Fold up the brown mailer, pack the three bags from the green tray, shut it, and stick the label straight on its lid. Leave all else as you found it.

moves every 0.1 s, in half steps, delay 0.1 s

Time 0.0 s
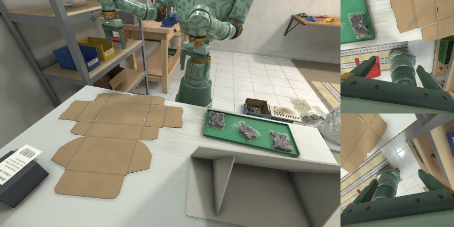C541 R426569468500600499420500559110e482535510 L527582419500600499420500559110e578546468

hold
Le508500491
Le518500479
Le524500472
L502498500
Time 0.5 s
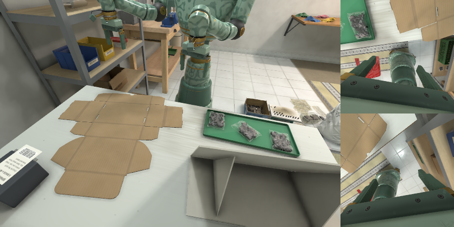C541 R426569468500600499420500559110e482535510 L527582419500600499420501559110e581546464

hold
hold
hold
hold
hold
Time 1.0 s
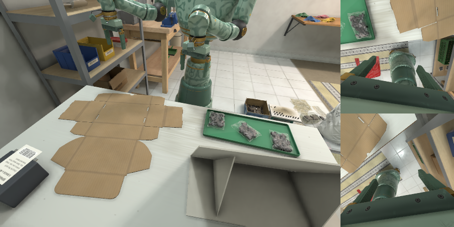C541 R426569468500600499420500559110e482535510 L527582419500600499420500559110e581546464

B502498502
B506496506
B510493510
R498500500 B513490513
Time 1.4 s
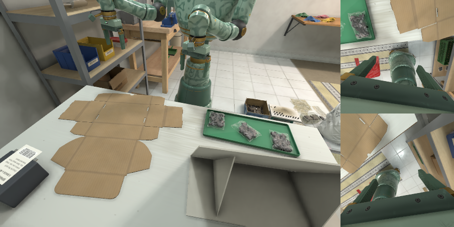C541 R425569466500600499419500558110e480535508 L526582418500600499419500558110e579546464

B516487517
B519485520
B522483523
B524481525
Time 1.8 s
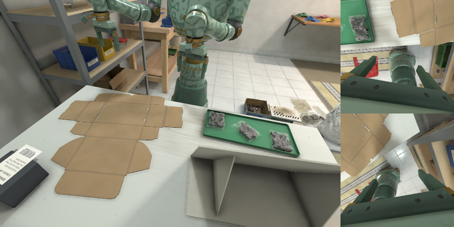C541 R418568456500600499415500553110e471535502 L523582414500600499415500553110e573546463

B527480527
L500500500 B529478530
B530477531
B531477532
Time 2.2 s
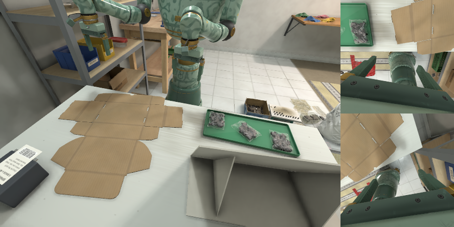C541 R410569440500600499411500546110e458535490 L517582408500600499411500546110e563546460

B532477532
B533476534
B531476533
B531476532
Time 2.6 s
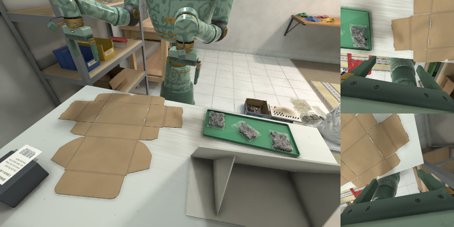C541 R402569421500600499407500537110e445535476 L512582400500600499407500537110e553546457

B531477531
B529478530
B527479528
B525481525
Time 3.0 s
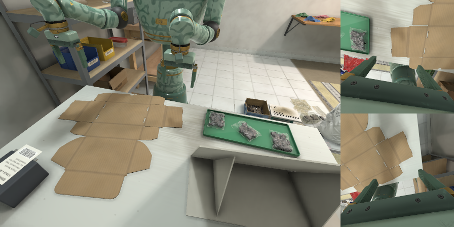C541 R396569404500600499404500529110e435535463 L508582392500600500404500529110e544546452

B523483523
B519485520
B516488517
B513490513
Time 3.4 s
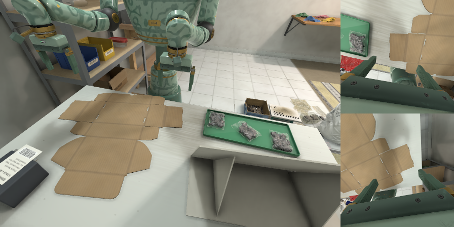C541 R393569391500600499403500523110e428535452 L505582387500600500403500523110e537546449

B509493510
B506495506
hold
hold
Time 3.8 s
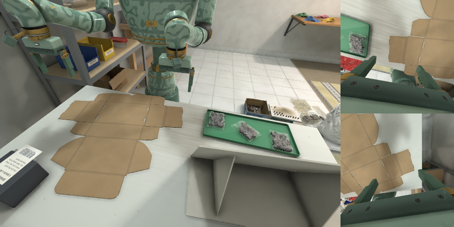C541 R393569387500600499402500521110e426535449 L505582385500600500402500521110e535546448

hold
hold
hold
hold
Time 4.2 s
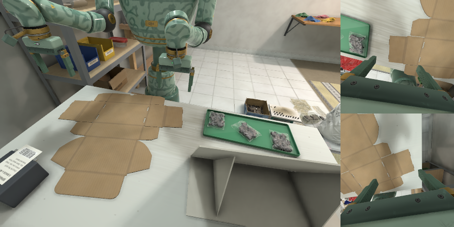C541 R393569388500600499402500521110e426535449 L505582385500600499402500521110e535546448

L498500500
L491506494
L476514485502500502500
L462526474505498505500
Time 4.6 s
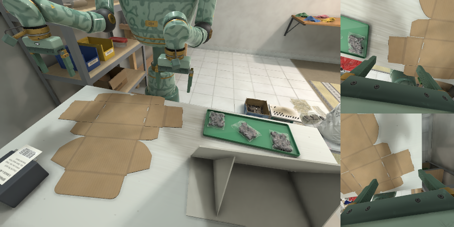C541 R393569388500600499402500521110e426535449 L502583383500600500402500521110e535545446

L454534464505496505500e494482448
L454540456501494504500e498478440
L462542447500492502500e496472436
L473542442498490502500e495468436
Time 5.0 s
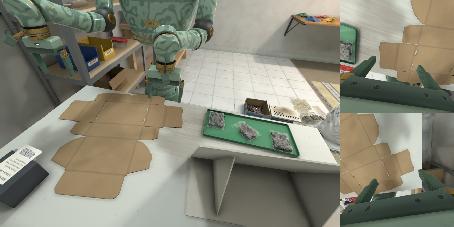C541 R393569388500600499402500521110e426535449 L493592374497600503401497517110e534540433

L488540438494490499500e496466438
L500534441492490498500e498470447
L509526447492490498500e498474457
L512516460492492498500e500480471
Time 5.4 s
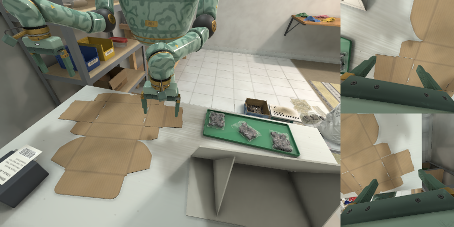C541 R393569388500600499402500521110e426535449 L492599362499600499400499510110e532533422

L509506475e501488484
L504502491496498499500
hold
hold
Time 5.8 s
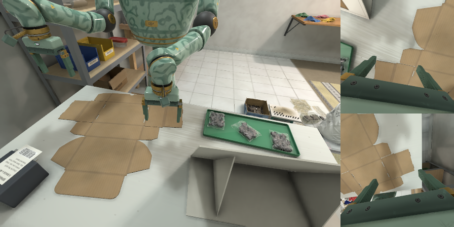C541 R393569388500600499402500521110e426535449 L493601359500600496400500508110e532532420

hold
hold
R498500500500496502500
R497500495499488506500
R495502493500478510500
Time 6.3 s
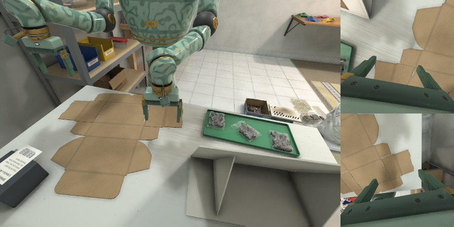C541 R392569387498600499401499517110e426535449 L493601359500600496400500508110e533532420

R496502489500470512500
R495502485499464516500e493504507
R494502478498456520500e490506508
R493504472497448524500e492506509
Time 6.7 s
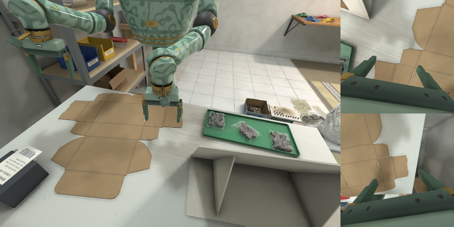C541 R391569384487599497401487491110e425536450 L493601359500600496400500508110e533532420

R497502465497440526500e494506509
R503502456496432530500e494506509
R508504449497426534500e494508511
R508504449500424541500e491510516
